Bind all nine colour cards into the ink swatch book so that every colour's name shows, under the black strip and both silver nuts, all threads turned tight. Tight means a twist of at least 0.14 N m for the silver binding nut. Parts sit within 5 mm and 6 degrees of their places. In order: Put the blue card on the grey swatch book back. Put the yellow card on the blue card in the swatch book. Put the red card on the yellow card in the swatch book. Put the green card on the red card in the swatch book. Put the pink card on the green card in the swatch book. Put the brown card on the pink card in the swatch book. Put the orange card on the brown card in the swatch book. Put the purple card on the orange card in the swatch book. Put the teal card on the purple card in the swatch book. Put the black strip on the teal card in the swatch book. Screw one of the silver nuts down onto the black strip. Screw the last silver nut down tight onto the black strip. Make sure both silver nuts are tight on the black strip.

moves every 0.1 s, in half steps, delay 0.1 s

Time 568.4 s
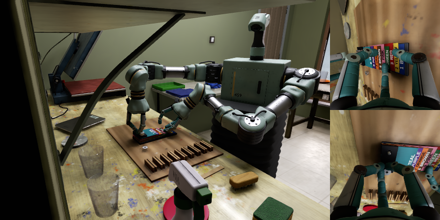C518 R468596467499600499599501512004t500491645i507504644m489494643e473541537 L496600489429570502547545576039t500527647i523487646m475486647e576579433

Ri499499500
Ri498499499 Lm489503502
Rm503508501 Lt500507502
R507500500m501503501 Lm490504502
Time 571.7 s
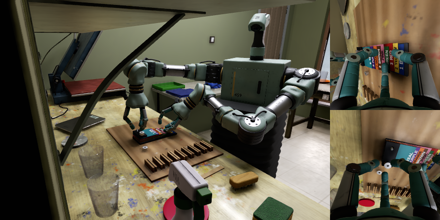C518 R468589465502600497596499526031t500477647i520512647m479511647e473537536 L496600489429570503547545576036t500525646i523487646m477487646e577579433

R499496472488412493500
R499500472486402495500
R500502470485398497500
R501502471484396498500 Lt500507502
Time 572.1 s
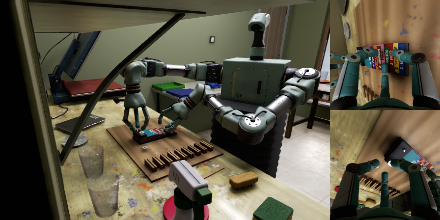C518 R467589460508599493573499568031t500477647i520512647m479511647e473536534 L496600489429570503547545576036t500526646i523487646m477487646e577579433

R503502472484396501500
R505504474483396503500 Lt500508502
R506506475484394505500
R508506476485394507500
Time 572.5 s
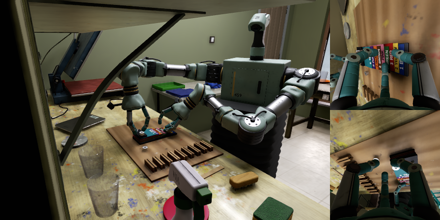C518 R468589456512599491525506597031t500477647i520512647m479511647e474536531 L496600489429570502547545576036t500526646i523487646m477487646e577579433

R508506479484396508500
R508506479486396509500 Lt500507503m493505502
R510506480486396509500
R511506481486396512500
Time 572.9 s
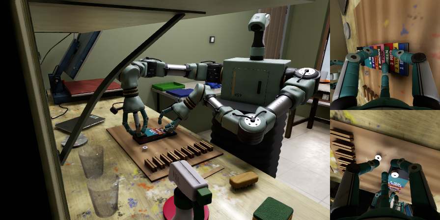C518 R469591452514599490468514594031t500477647i520512647m479511647e475535528 L496600489429570502547545576036t500526646i523487646m477487646e577579433

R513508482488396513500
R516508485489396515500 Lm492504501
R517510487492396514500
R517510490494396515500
